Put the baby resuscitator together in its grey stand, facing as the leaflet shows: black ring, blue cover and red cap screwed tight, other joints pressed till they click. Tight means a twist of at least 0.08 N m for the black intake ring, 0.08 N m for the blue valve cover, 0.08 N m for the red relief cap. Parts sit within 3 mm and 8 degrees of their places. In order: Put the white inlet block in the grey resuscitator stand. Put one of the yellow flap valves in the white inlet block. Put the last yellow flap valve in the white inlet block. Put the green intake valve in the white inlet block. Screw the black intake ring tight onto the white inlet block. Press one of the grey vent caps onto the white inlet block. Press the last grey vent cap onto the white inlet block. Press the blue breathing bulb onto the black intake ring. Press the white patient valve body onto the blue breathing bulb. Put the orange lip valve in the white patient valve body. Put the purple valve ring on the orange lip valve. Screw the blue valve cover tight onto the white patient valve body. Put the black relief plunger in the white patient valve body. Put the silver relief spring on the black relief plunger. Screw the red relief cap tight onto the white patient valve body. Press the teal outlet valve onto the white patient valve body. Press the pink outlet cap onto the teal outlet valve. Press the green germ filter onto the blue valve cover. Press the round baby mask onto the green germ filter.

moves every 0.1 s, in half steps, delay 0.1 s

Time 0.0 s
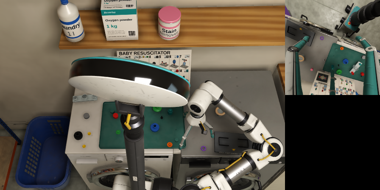C557 R546834411500600500402500519175t500404700i583548700m417548700e616801376

R498498498
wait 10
R496500499e506500489
Re505496487
Re508488480
R497500497e508484478
Re507482476
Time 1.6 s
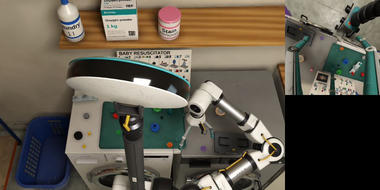C557 R546834411500600500402500519175t500404700i583548700m417548700e616800375

Re507478474
Re508474472
Re508472472
R498498498e507474474
Re506476478
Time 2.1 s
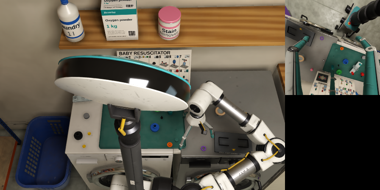C557 R546834411500600500402500519175t500404700i583548700m417548700e617794371

Re506478480
Re506484482
R498496498e507490484
hold
hold
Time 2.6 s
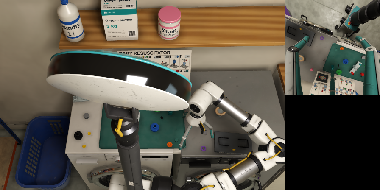C557 R546834411500600500402500519175t500404700i583548700m417548700e617789368

hold
hold
B499505501
B498515504
B496526506
B495537509
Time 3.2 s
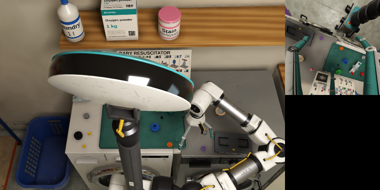C557 R544834411499600500402499519175t500404700i583548700m417548700e614789369

B493547511
B492555513
B491560515
B490563516
B490564516
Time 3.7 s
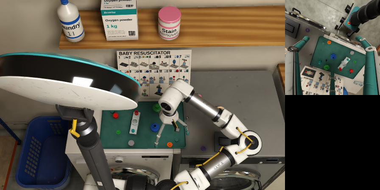C557 R512834415500600500401500514175t500404700i583548700m417548700e585788378

B490564516
B490563516
B491560515
B492554514
B493546512
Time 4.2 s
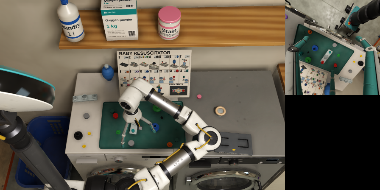C557 R472834418500600500400500509175t500404700i583548700m417548700e548788382

B494536509
B496526506
B498515504
hold
hold
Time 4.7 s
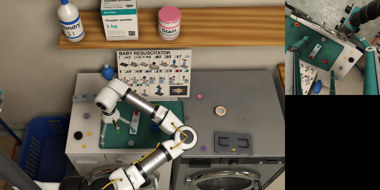C557 R451834418500600500400500506175t500404700i583548700m417548700e530789384

hold
hold
hold
hold
hold
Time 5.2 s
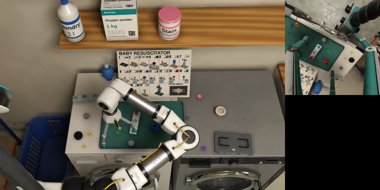C557 R453834418499600500400499505175t500404700i583548700m417548700e529789384

hold
hold
R498498498
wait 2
R498498498500514500500e505488490
R498498498500526500500t500503500i498499500m502499500e509480485
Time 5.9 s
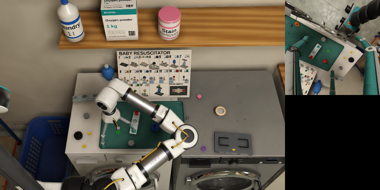C557 R452834418500600500400500505175t500404700i583548700m417548700e529789385

R498496498500530500500t500508500i493496500m507496500
R494498498500526500500t500512500i490494500m510494500e505480490
R483506509t500511500i490495500m510495500e500482500
R468516526t500511500i491495500m509495500e485486519
R441532550t500511500i491495500m509495500
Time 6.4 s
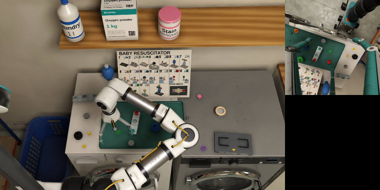C557 R451834419500600500403500523154t500417700i572542700m428542700e529784384

R419546574t500511500i491494500m509494500
R402558591t500511500i491494500m509494500
R397560601t500511500i490494500m510494500
R399558607t500511500i490495500m510495500
R404556613t500511500i490495500m510495500
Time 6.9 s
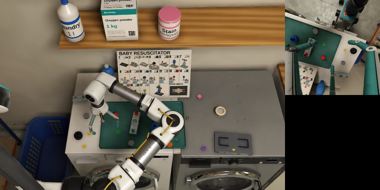C557 R435845435500600499403500524118t500435700i557533700m443533700e514786401

R410552621t500511500i490494500m510494500
R417548628t500511500i490494500m510494500
R425544634t500512500i490494500m510494500
R429542635t500512500i490494500m510494500
R432540639t500512500i490494500m510494500
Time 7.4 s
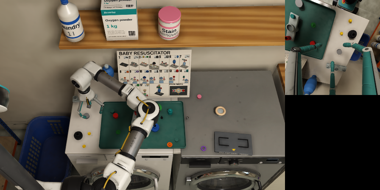C557 R415857463500600498403501524081t500454700i541524700m459524700e490791417

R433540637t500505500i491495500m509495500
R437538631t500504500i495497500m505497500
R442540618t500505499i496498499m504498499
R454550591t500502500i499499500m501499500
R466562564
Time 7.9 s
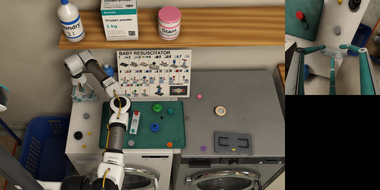C557 R401867493500600498403501524054t500467700i529517700m471517700e458794425

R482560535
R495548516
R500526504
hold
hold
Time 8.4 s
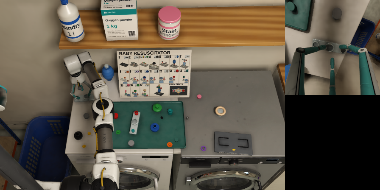C557 R397878502500600499403500523054t500467700i529516700m471516700e442799425

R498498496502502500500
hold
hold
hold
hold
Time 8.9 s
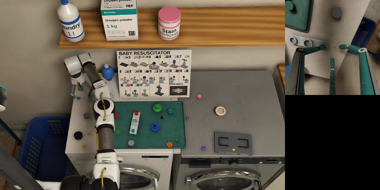C557 R397879502500600500403500524054t500467700i529516700m471516700e443799425

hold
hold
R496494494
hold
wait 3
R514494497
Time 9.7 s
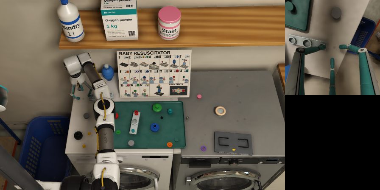C557 R396878502500600500403500524054t500467700i529516700m471516700e443799425

R534488498
R564480502500502500500
R584474502
R590472504500504500500
R586476502
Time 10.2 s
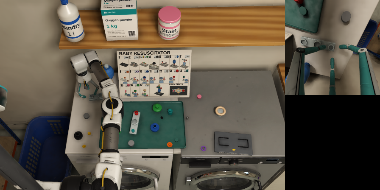C557 R408875502500600500403500525054t500467700i529516700m471516700e453798425

R570496501
R552516500
R528528500
R512526499
R502516498
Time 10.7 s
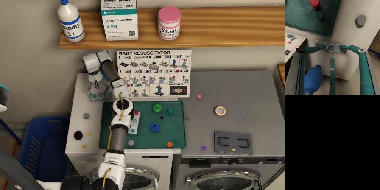C557 R421877503500600500403500526054t500467700i529516700m471516700e464798424

R498508496
hold
hold
hold
R502508496
R504518494
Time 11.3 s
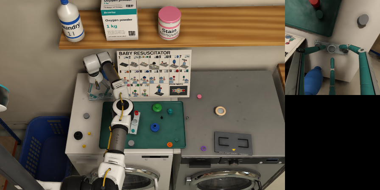C557 R421879503500600500403500526054t500467700i529516700m471516700e464800424

R504522494
R500518496
R498512496
hold
hold
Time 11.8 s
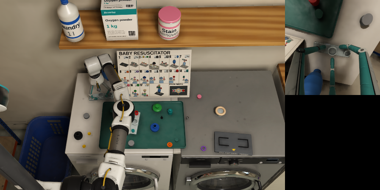C557 R422883503500600500403500526054t500467700i529516700m471516700e465802424

Rt500503500i497499500m503499500
Rt500506500i495498500m505498500
Ri495497500m505497500
Rt500506500i495497500m505497500
Rt500506500i495497500m505497500
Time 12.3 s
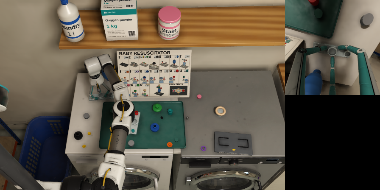C557 R422884503500600500403500526042t500473700i524514700m476514700e465802424

Rt500506500i495497500m505497500
Rt500506500i495497500m505497500
Rt500501500i495497500m501500500
Rt500506498i493496498m507496498
Rt500514495i484491494m517490494
Rt500519493i477487490m524486490
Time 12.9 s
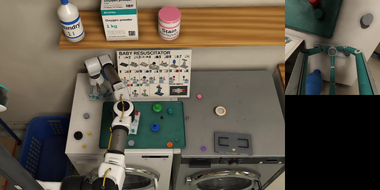C557 R422884503500600500403500526031t500479700i519511700m480512700e465802424

Rt500515495i482489492m520488492
Rt500514496i482489493
hold
hold
R498474498
R498450498
